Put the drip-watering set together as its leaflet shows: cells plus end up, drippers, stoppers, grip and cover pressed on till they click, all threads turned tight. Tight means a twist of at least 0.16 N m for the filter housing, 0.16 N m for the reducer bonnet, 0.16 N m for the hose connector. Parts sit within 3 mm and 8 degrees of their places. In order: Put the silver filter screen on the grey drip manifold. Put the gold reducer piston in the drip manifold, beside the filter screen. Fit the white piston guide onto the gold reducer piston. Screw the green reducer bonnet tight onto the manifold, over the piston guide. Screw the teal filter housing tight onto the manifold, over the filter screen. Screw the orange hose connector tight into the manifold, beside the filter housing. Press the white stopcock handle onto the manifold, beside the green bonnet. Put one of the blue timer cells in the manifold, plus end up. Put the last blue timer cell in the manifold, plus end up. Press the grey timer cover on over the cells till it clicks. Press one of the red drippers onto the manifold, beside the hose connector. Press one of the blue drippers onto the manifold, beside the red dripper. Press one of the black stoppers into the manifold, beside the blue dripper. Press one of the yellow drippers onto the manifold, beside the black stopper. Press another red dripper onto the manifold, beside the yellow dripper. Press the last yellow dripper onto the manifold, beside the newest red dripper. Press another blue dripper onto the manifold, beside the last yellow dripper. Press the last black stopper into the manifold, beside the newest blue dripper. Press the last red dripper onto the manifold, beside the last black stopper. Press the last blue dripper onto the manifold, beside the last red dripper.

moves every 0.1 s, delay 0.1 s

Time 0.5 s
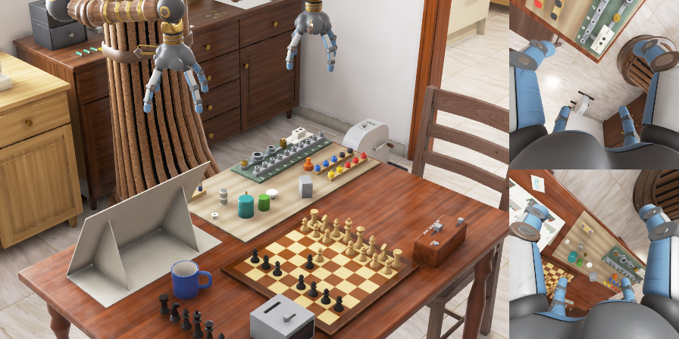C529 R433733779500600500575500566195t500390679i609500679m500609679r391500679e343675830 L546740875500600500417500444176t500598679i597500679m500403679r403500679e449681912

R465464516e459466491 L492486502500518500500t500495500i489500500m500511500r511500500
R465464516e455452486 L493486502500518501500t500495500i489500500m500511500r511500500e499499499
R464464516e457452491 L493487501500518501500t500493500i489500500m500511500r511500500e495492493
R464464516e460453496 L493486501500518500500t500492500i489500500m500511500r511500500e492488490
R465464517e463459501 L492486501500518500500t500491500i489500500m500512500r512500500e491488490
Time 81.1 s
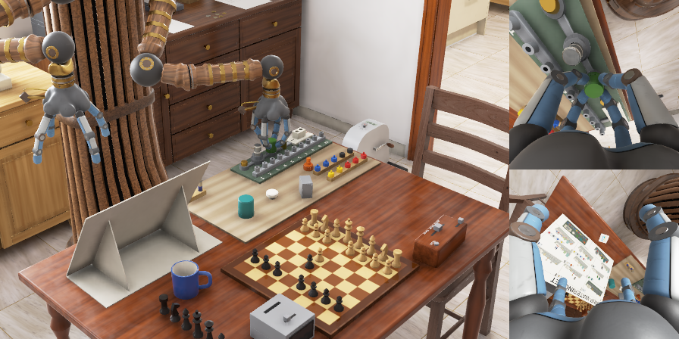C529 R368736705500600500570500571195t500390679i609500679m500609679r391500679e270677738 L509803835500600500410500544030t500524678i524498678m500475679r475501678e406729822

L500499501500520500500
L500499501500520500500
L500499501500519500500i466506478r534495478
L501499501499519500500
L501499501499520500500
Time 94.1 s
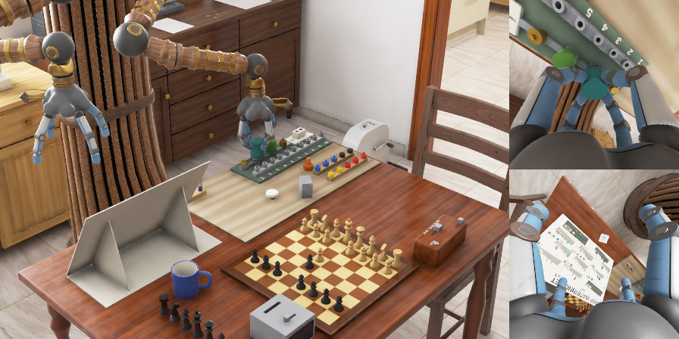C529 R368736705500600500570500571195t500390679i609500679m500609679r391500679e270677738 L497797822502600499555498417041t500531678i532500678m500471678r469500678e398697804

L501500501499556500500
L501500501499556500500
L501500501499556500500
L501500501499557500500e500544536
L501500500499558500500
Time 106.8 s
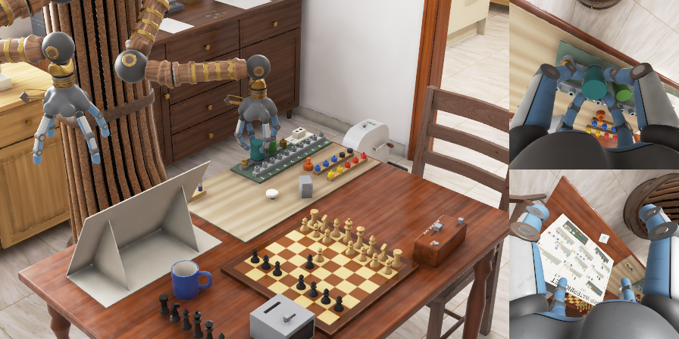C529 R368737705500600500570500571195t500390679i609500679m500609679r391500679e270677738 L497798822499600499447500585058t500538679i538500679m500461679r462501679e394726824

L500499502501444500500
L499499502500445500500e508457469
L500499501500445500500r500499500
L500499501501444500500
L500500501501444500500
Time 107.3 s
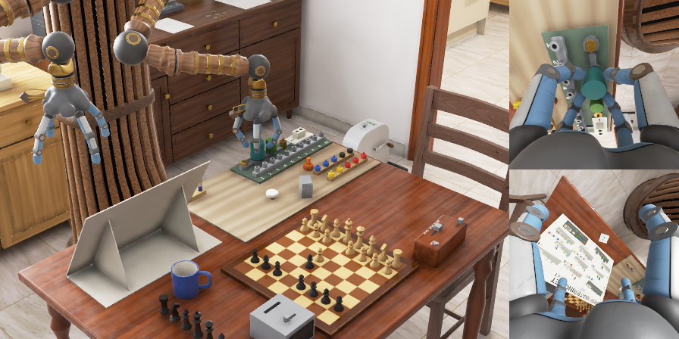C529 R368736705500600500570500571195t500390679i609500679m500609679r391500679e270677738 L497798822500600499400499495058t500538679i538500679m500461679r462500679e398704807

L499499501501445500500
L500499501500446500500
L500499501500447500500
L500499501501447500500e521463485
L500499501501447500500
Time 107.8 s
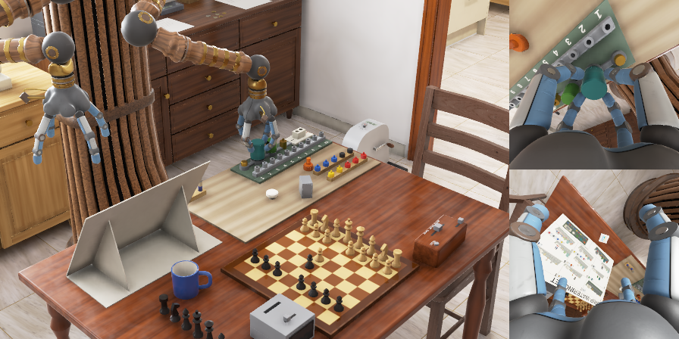C529 R368736705500600500570500571195t500390679i609500679m500609679r391500679e270677738 L497798822500600499453499411058t500538679i538500679m500461679r462500679e407684796

L500499501500447500500
L499499501500448500500
L499499501500448500500
L500499502501447500500
L500499502501447500500e530468496
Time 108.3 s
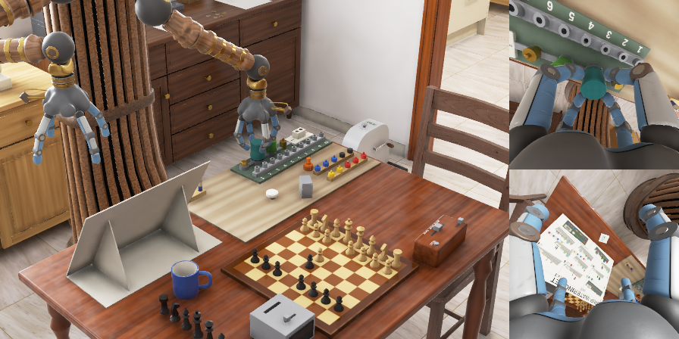C529 R368736705500600500570500571195t500390679i609500679m500609679r391500679e270677738 L497798822500600499550499413058t500538679i538500679m500461679r462500679e420666791

L500499501500447500500
L500499501500452500500e519481499
L500500501500461500500e496502500
L499499501500471500500e482516501
L499499501500481500500e486513501
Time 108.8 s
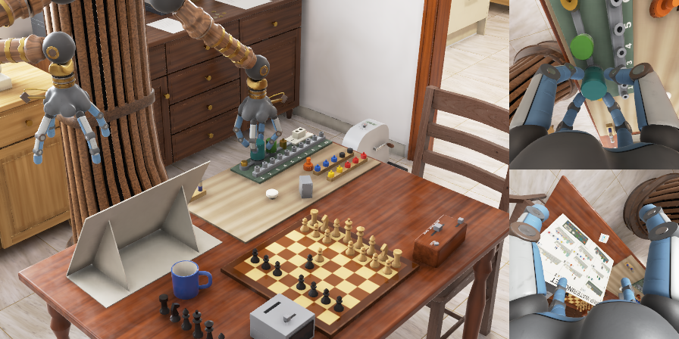C529 R368736705500600500570500571195t500390679i609500679m500609679r391500679e270677738 L497798822500600500598500482058t500538679i538500679m500461679r462500679e430656789

L500500502500490500500
L501500501500496501500
L501500501
hold
hold
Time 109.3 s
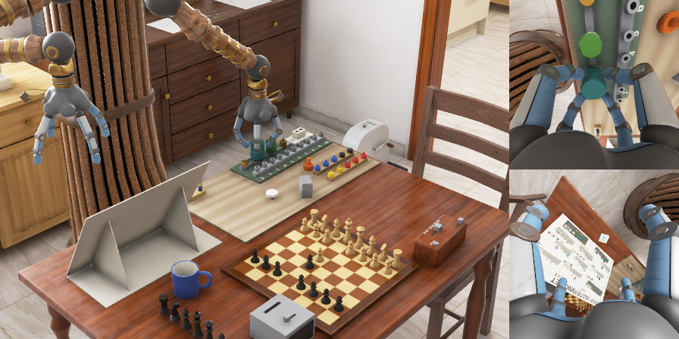C529 R368736705500600500570500571195t500390679i609500679m500609679r391500679e270677738 L497798822499600500600501496058t500538679i538500679m500461679r462500679e428658790

hold
L499500501500501499500t500497500i498500500m500502500r502500500
L500500501500502499500t500495500i495500500m500504500r504500500
L500500502500504500500t500495500m500504500
L500499502500505500500t500495500i495500500m500505500r504500500
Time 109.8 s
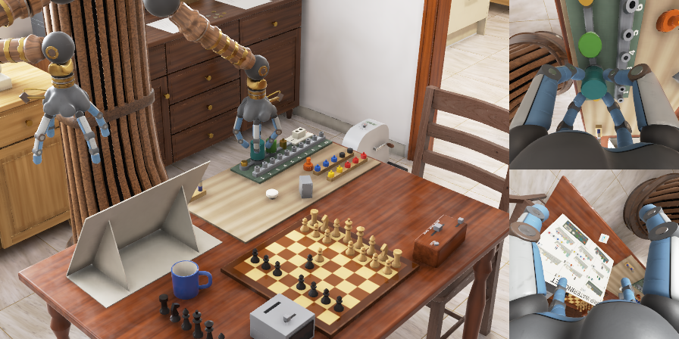C529 R368736705500600500570500571195t500390679i609500679m500609679r391500679e270677738 L497798822500600500600500494052t500535679i536500679m500463679r464500679e427659790

L500499501500507500500t500495500i495500500m500505500r504500500
L500500501499512500500t500499500i495500500m500505500r504500500
L499500501499521500500i498500500m500501500r505500500
L499500501500531500500t500494498i494500498m500506498r505500498
L500500501500542500500t500484493i481500491m500518491r518500491
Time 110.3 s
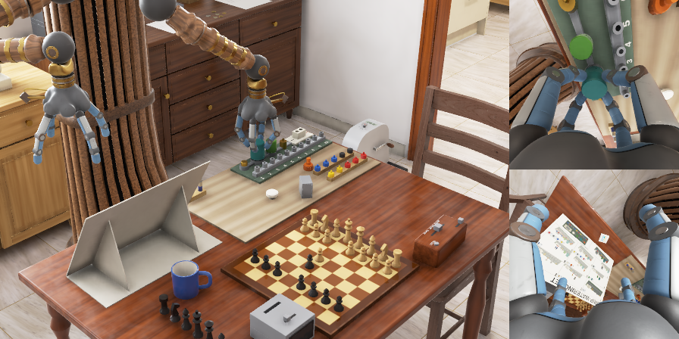C529 R368736705500600500570500571195t500390679i609500679m500609679r391500679e270677738 L497798822500600500595500468046t500533680i532500679m500467679r468500679e423662790

L500500501500549500500t500476488i469500483m500530484r529500484
L500500501500552500500t500474486i466500479m500534480r533500480
L499500502499553500500m500533481r532501481
L499500502499553500500t500476487i467500480
L500499502500553500500
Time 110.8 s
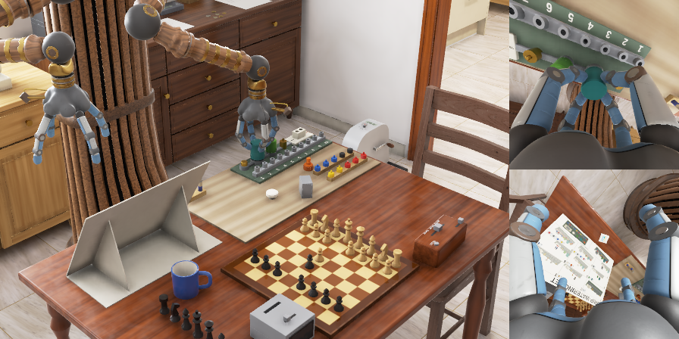C529 R368736705500600500570500571195t500390679i609500679m500609679r391500679e270677738 L497798822500600500529500404042t500530679i530500678m500469678r470499678e410678794

L500499502500554500500
L500499502499554500500
L500499502499555500500
L500499502500555500500
L500499501500555500500
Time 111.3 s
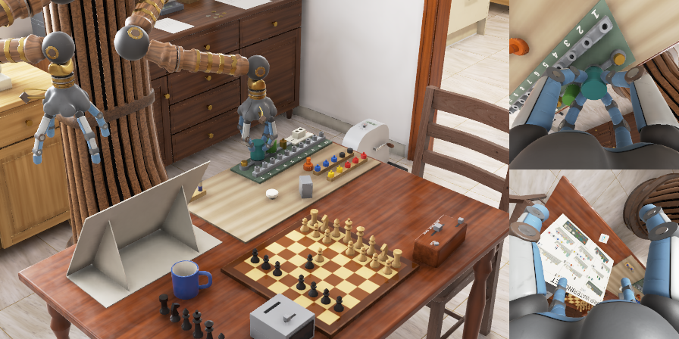C529 R368736705500600500570500571195t500390679i609500679m500609679r391500679e270677738 L497798822500600500433500426042t500530679i530500678m500469678r469499678e399698804

L500499502500555500500
L500499502499556500500
L500499501499556500500
L500499501500555500500
L500499501500555500500m502533481r532502482
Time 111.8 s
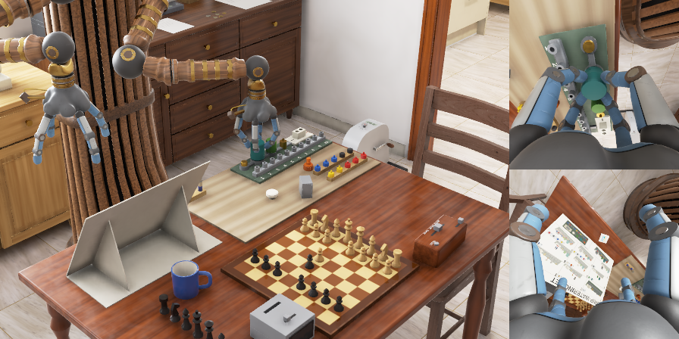C529 R368736705500600500570500571195t500390679i609500679m500609679r391500679e270677738 L497799822500600500402500522042t500530679i530500678m500469678r469499678e393720820

L501499501499556500500e504537535
L501499501499556501500
L500499501500555500500
L500499501500555500500
L500499501499555500500
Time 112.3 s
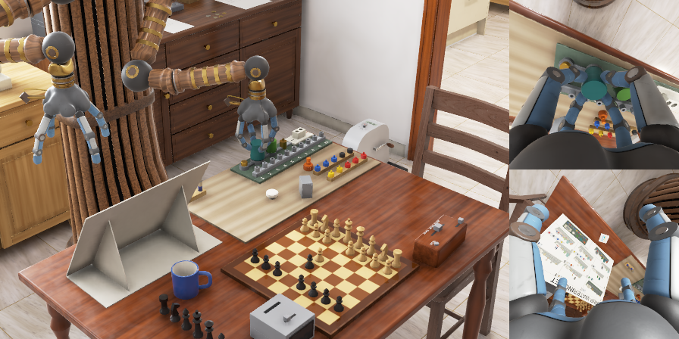C529 R368736705500600500570500571195t500390679i609500679m500609679r391500679e270677738 L497799822501600501471500596042t500530679i530500678m500469678r469499678e395741841

L500499501499555501500e521530543
L500499501499549501500e515517525
L500499501499539500500e502501502
L500499501499527500500e495493489
L500499501500517500500e495492486
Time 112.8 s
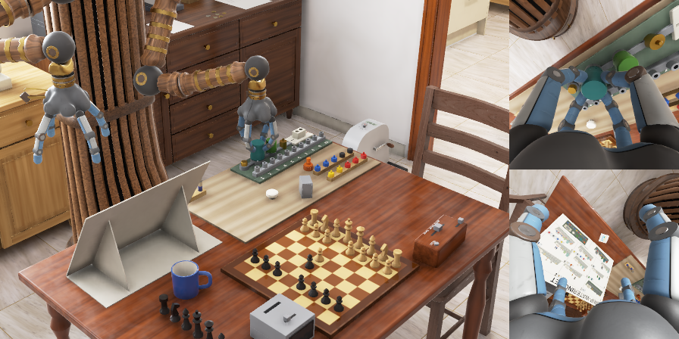C529 R368736705500600500570500571195t500390679i609500679m500609679r391500679e270677738 L497799822500600500556500583042t500530679i530500678m500469678r469499678e402753858

L500499501500508500500
Le498496494
hold
hold
Lt500478489i470500483m502529484r529503484e498496493
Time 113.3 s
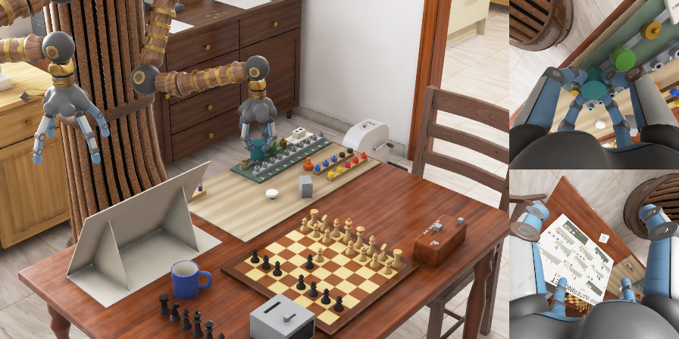C529 R368736705500600500570500571195t500390679i609500679m500609679r391500679e270677738 L497799822500600500565500576042t500530679i530500678m500469678r469499678e400751854

L500499501500499500500t500490496i486500494m501514494r514501494
L500499501500498500500t500501500i500499500m499500500r500500501e497495492
L500499501500497500500i501500500m500499500r499500500
L500499501500494500500t500501500i501500500m500498500r498500500
L500500501500489500500t500501499i501500499m500498499r498500499
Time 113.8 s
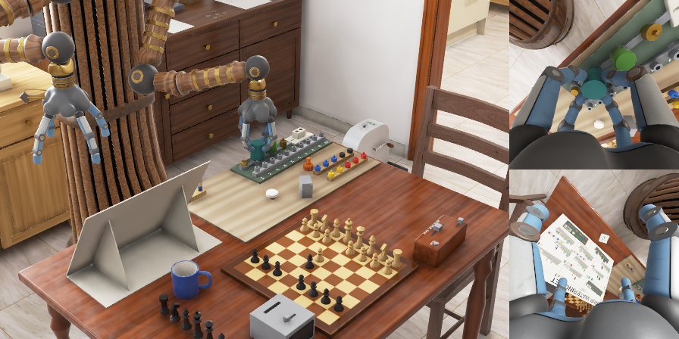C529 R368736705500600500570500571195t500390679i609500679m500609679r391500679e270677738 L497799822500600500562500579046t500533679i533501679m500467679r468499679e399749851

L500500501499479500500t500503499i503499499m500497499r497500499
L499500501500467500500t500506499i506499499m500495500r494501500
L500499501500455500500t500505500i506498500e489469461
L500499501500446500500i504499501r497501501
L500499501500443500500i501500501
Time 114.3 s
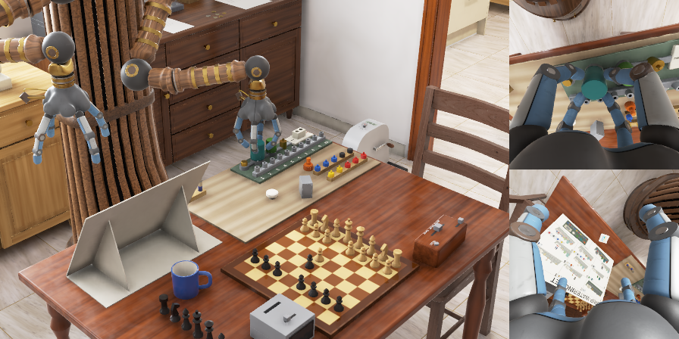C529 R368736705500600500570500571195t500390679i609500679m500609679r391500679e270677738 L497799822500600499507501600056t500538678i539500678m500462678r462500678e395740839

L500500502501443500500
L500500502501442500500e499457460
L500499501501442500500
L499498501501444500500
L499499502501445500500
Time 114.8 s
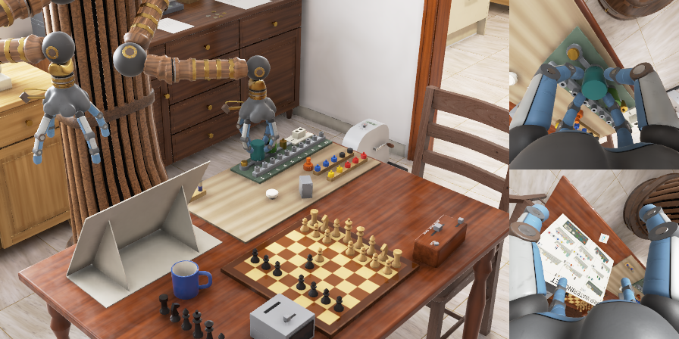C529 R368736705500600500570500571195t500390679i609500679m500609679r391500679e270677738 L497799822499600499414500552057t500539679i539500679m500462678r462500679e395717816

L500499502501445500500e510460473
L500499501500445500500
L500500501500446499500e514459477
L500500501501446500500
L500499501501445500500
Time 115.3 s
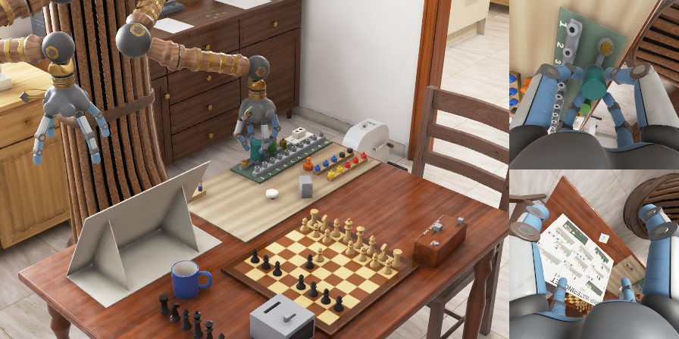C529 R368736705500600500570500571195t500390679i609500679m500609679r391500679e270677738 L497799822500600499412500452057t500539679i539500679m500462678r462500679e401696802

L500499501500445500500
L499499501500446500500
L500499501501446500500
L500499501501450500500
L500499501500459500500
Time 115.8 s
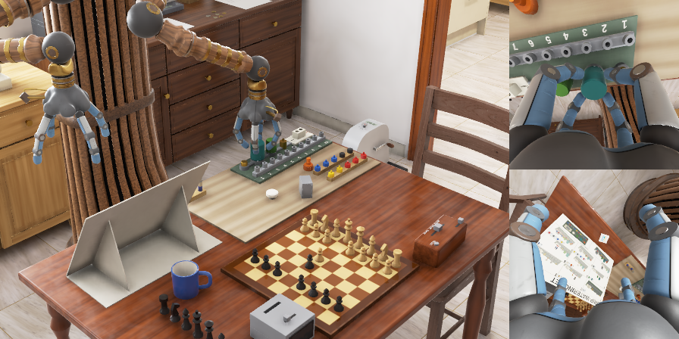C529 R368736705500600500570500571195t500390679i609500679m500609679r391500679e270677738 L497799822500600500496500400057t500539679i539500679m500462678r462500679e413676793

L500499502500471500500
L500499502500482500500
L499499501500490500500e504491498
hold
hold
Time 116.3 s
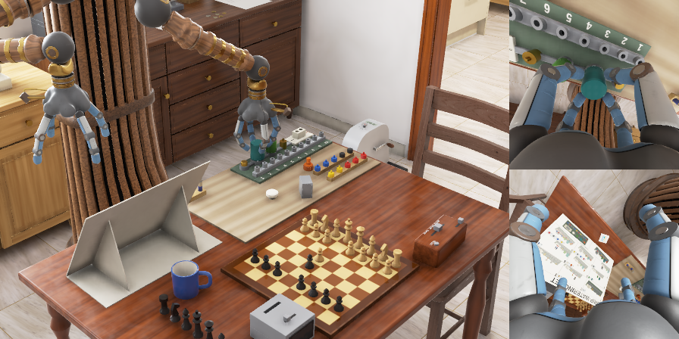C529 R368737705500600500570500571195t500390679i609500679m500609679r391500679e270677738 L497799822500600500537500407057t500539679i539500679m500462678r462500679e419667791

L500500501500500500500
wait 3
L500499501500501500500t500498501i497500500m500501501r503500500
L500499501500502500500t500496501i494500500m500504501r505500500
L500500501500503500500t500495500r505500500
L500500502500505500500t500494500i494500500m500506500r505500500
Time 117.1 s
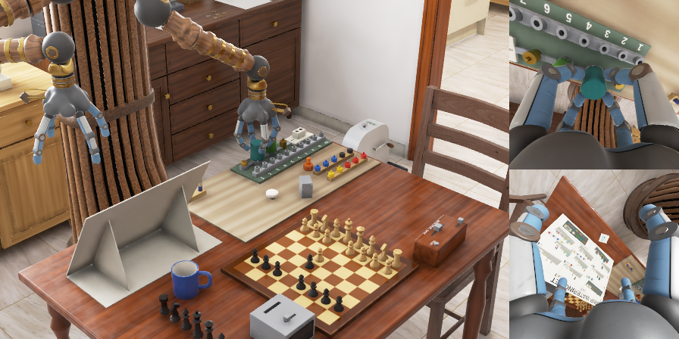C529 R368736705500600500570500571195t500390679i609500679m500609679r391500679e270677738 L497799822500600500536500407055t500537679i537500679m500462679r464500679e419667791

L500500502500508500500t500494500i494500500m500506500r505500500
L500499501500512500500t500494500i499500500m500506500r505500500
L500500501500521500500t500498499i498500499m500502499r501500499
L500500502499531500500t500490495i485501493m500514493r514500493
L500500502499542500500t500481490i472501485m500527485r526500486
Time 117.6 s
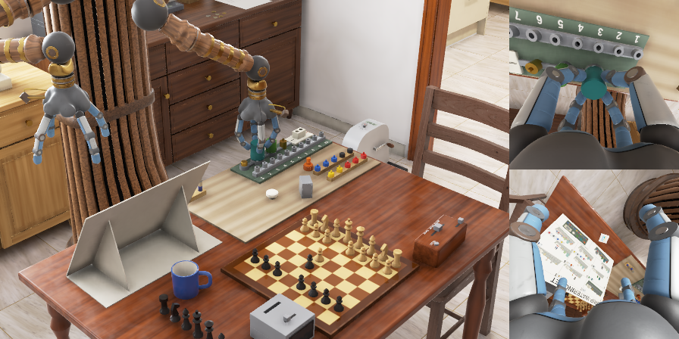C529 R368736705500600500570500571195t500390679i609500679m500609679r391500679e270677738 L497799822500600500515500401045t500532680i533499680m500467680r468500680e416671792

L500500501500549500500t500474486i464501479m500535479r535500480e479528510
L500499501500552500500t500475486m500534480
L500499502499553500500t500476487r533499481
L500499502499554500500i466502480
L500499501500554500500i466503480
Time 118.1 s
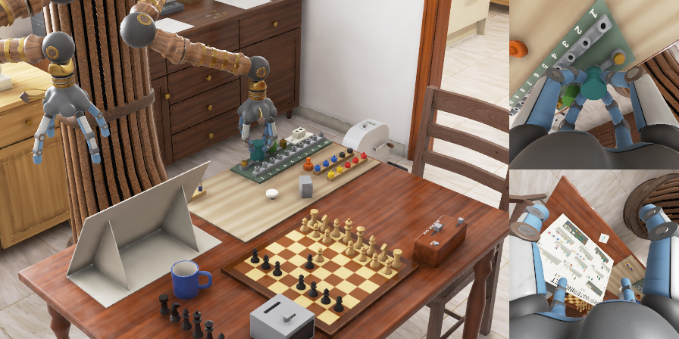C529 R368736705500600500570500571195t500390679i609500679m500609679r391500679e270677738 L497799822500600500431500427041t500530679i531499679m500469678r470500678e405688798

L501499501500554500500
L501499501499555500500
L501499501499556500500e488536524
L500499501499555500500
L500499501499545500500
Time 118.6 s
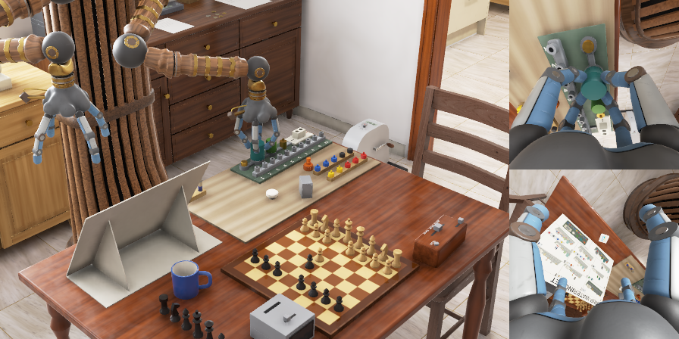C529 R368736705500600500570500571195t500390679i609500679m500609679r391500679e270677738 L497799822500600500403500523041t500530679i531499679m500469678r470501678e396709810

L500499501500530500500
L500499501500522500500
L500499501499520500500m501534481r533498481
L500499501499519500500
L500499501500519500500
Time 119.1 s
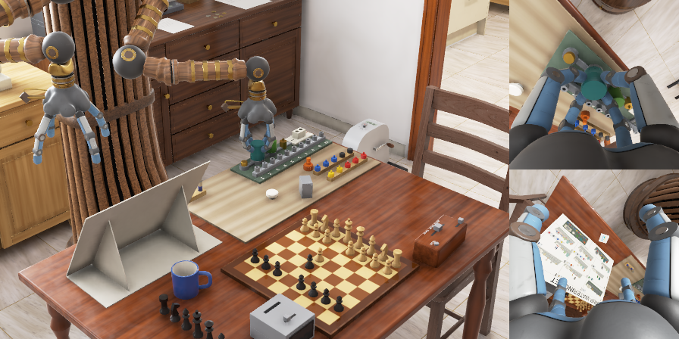C529 R368736705500600500570500571195t500390679i609500679m500609679r391500679e270677738 L497799822500600500433500574041t500530679i531499679m500469678r470500678e393721821

L500499501500519500500e500511510
L500499501499520500500
L500499501499520500500i466504481r533497481
L500499501500520500500
L500499501500520500500
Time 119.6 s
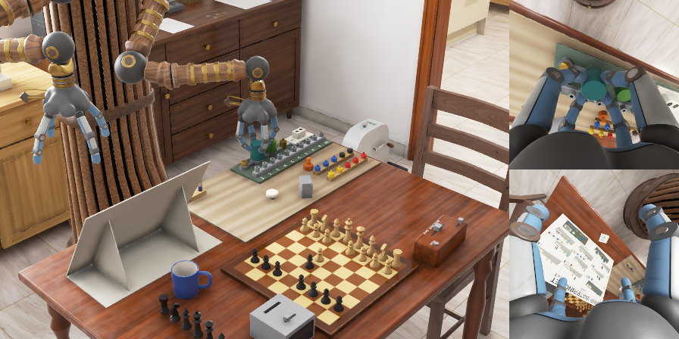C529 R368736705500600500570500571195t500390679i609500679m500609679r391500679e270677738 L497799822500600500465500593041t500530679i531499678m500469678r469501678e393729827

L500499501500520500500
L500499501500520500500
L500499501499520500500i466506481m503533481r533496481e503512512
L501499501499517500500i467508481r534493481
L500500501500494500500i468511481m509533480r534490480
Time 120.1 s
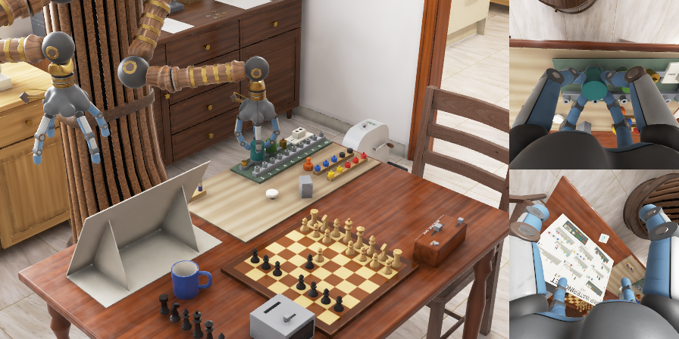C529 R368736705500600500570500571195t500390679i609500679m500609679r391500679e270677738 L497799822500600500500500600040t500530679i530495678m495470678r469505678e394736835

Li468514481m511533481r534487480
hold
hold
hold
L499499501t500485493i478507490m504521490r521496490
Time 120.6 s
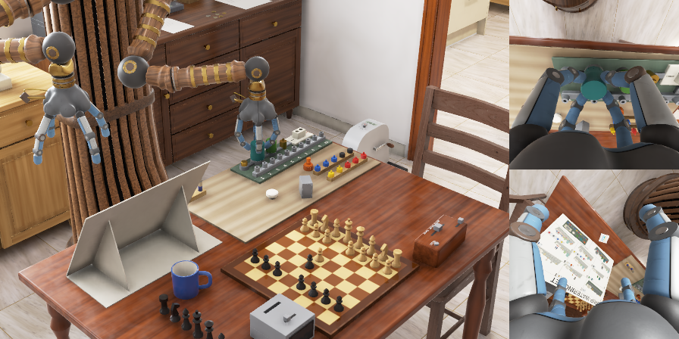C529 R368737705500600500570500571195t500390679i609500679m500609679r391500679e270677738 L497799822500600500494500600041t500530679i531497679m498470678r470503678e394735834

L499498501t500497499i496501499m501504499r504499499
Lt500501500i501500500m500499500r499500500
L499496501t500501500i501500500m500499500r499499500
L499487501500501500500t500501499i502500499m501498499r499499499
L501479501500499500500t500502499i502501499m501498499r499499499
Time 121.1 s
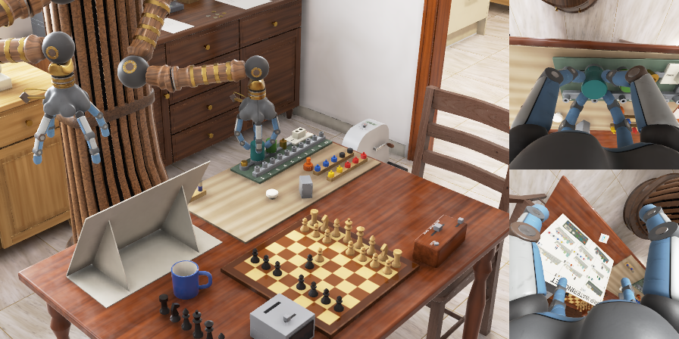C529 R368736705500600500570500571195t500390679i609500679m500609679r391500679e270677738 L497798822500600500495500600046t500533680i533496679m498467679r466503679e394735834

L507480500500492500500t500507499i507501499m501493499r494499499
L515485499500484500500i506502500m501494500r494498500
L526492496500475501500i505502500
L535497495500467500500i502502501m501498501
L539500494500463500500r500499500
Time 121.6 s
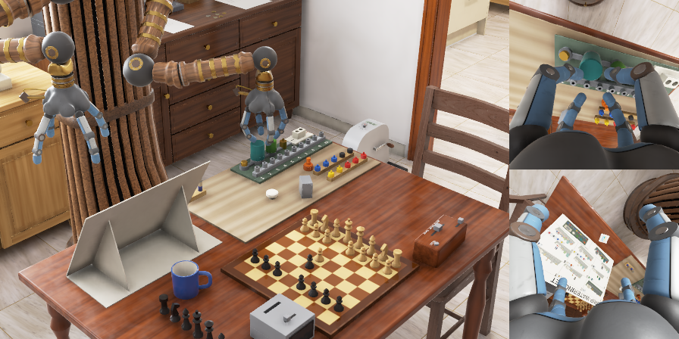C529 R368736705500600500570500571195t500390679i609500679m500609679r391500679e270677738 L505790820500600500466499594059t500540678i539499678m499461678r461501678e400730825

L539500493500463499500e537474469
L539500493500463499500i500501500r500499500e537473472
L539500494499463499500e538476477
L539504494499463499500e538479481
L537509494500463499500e537481485
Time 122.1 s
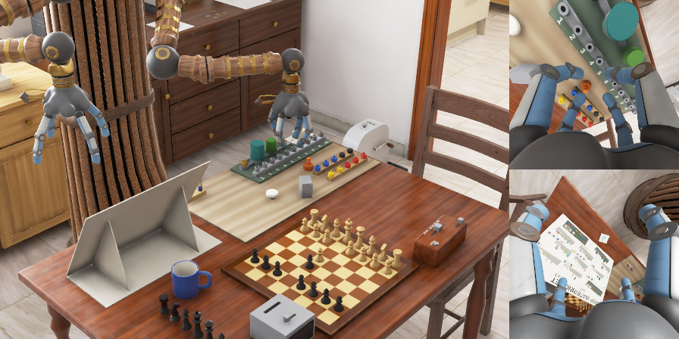C529 R368737705500600500570500571195t500390679i609500679m500609679r391500679e270677738 L527791816499600500413499549060t500540678i539500679m500460679r461500679e422717809

L532516494500464499500e532485490
L525522496500466499500e526490495
L514523498500474499500e516496499
L505519500500484498500e506500501
L500511501500492498500e500502501
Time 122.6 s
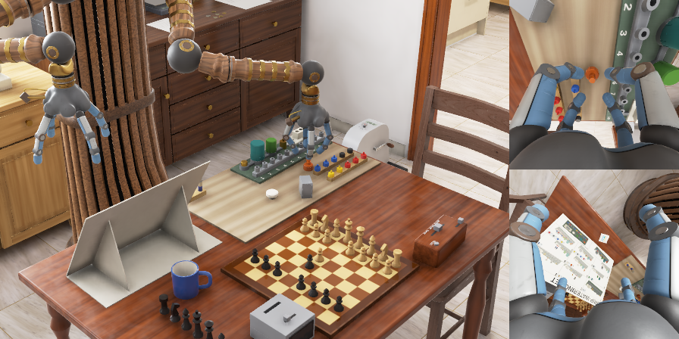C529 R368736705500600500570500571195t500390679i609500679m500609679r391500679e270677738 L540801813499600500400499492060t500540678i539500679m500460679r461500679e439710804

hold
hold
hold
hold
hold
L502505501t500498501i497500500m500503500r502500501
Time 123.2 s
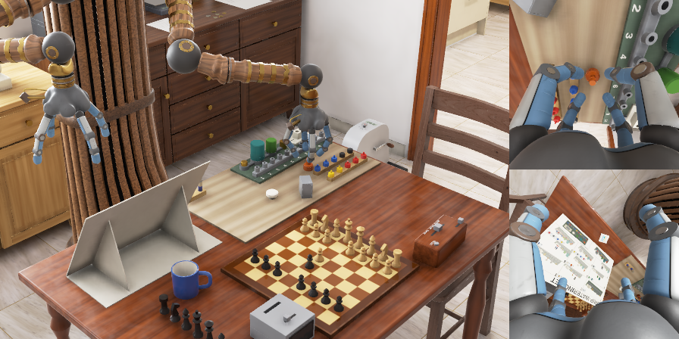C529 R368736705500600500570500571195t500390679i609500679m500609679r391500679e270677738 L540803813500600500401500488060t500540678i539500679m500460679r461500679e439710805

L503510500t500496501i495500500m500505500r504500501
L502511501t500496500i495500500m500506500r505500500
L500510500t500494500i494500500m500506500r506500500
L500507501499500500500t500494500i494500500m500506500r506500500
L500504501t500495500i494500500m500506500r506500500
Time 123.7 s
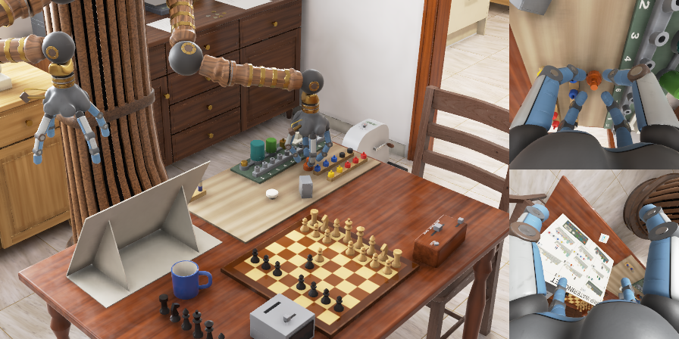C529 R368736705500600500570500571195t500390679i609500679m500609679r391500679e270677738 L541808813500600500401500488048t500534679i534500679m500467679r466500679e440712806

Lt500494500i494500500m500506500r506500500
Lt500494500i494500500m500506500r506500500
Lt500495500i494500500m500506500r506500500
Lt500494500i494500500m500506500r506500500
Lt500494499i494500499m500506499r507500499
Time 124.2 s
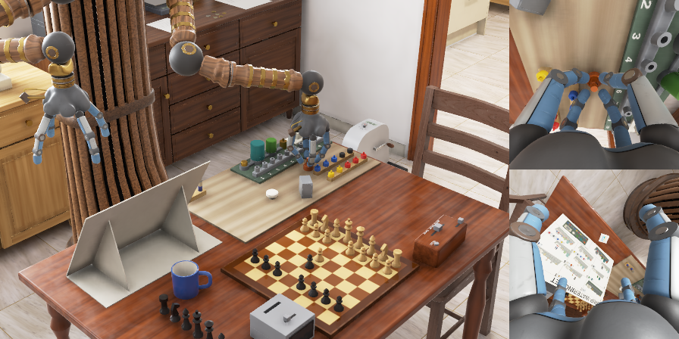C529 R368736705500600500570500571195t500390679i609500679m500609679r391500679e270677738 L541808813500600500401500488031t500525679i525500679m500475679r475500680e441713806

Lt500494499i494500499m500506499r507500499
Lt500495500i494500500m500506500r506500500
Lt500496500i495500500m500505500r505500500
Lt500496500i495500500m500505500r505500500
Lt500495500i494500500m500506500r506500500
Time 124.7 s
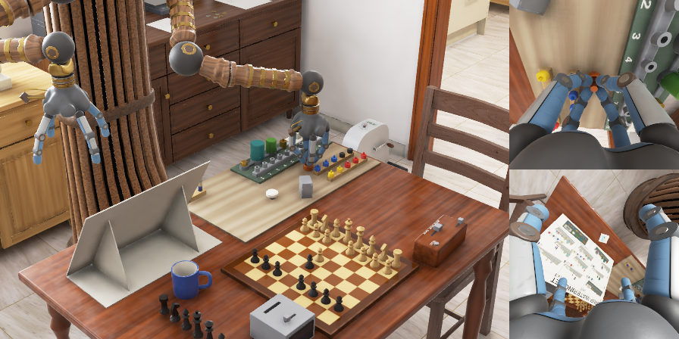C529 R368736705500600500570500571195t500390679i609500679m500609679r391500679e270677738 L541808813500600500401500488015t500517679i517500679m500483679r483500679e441713806

Lt500499500i499500499m500501499r502500499
Lt500493496i488500493m500512493r512500493
Lt500486491i478500485m500522485r523500485
Lt500481487i471500480m500529480r529500479
Lr528500480
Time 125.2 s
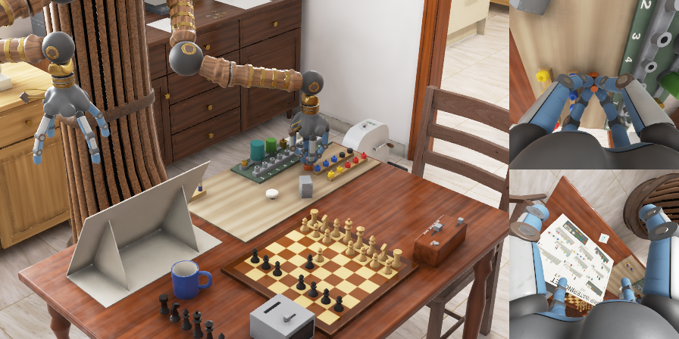C529 R368736705500600500570500571195t500390679i609500679m500609679r391500679e270677738 L541808813500600500401500488010t500515678i515500678m500486678r485500679e441713806

Li473500482m500527482
Lt500483489r527500482
hold
L500498501500499500500
L499490501500493500500
L498481501500486500500
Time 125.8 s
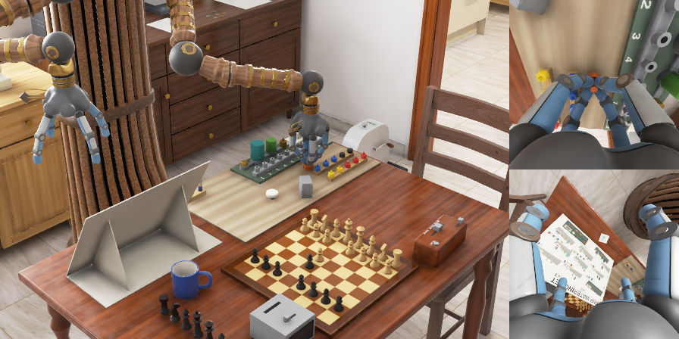C529 R368736705500600500570500571195t500390679i609500679m500609679r391500679e270677738 L541808813500600500401500488009t500514677i514500678m500486678r486500678e441712806

L494472501500475500500
L489467501500466500500e492468483
L482467500500462500500e487464482
L475471500500461501500e481465484
L469477499500461501500
